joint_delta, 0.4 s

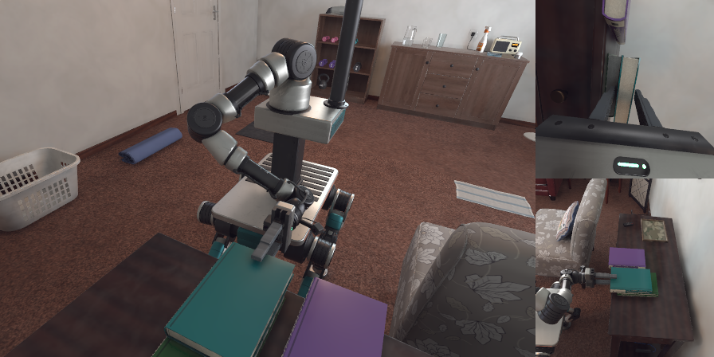R joints 31 111 46 112 144 99 -152, 560 151 748, 100 0 0, 0 0 100, 46. Torso joints 154. Camera 996 338 1267, -79 -32 -53, -41 91 6

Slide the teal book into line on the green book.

R502508478534482542490500
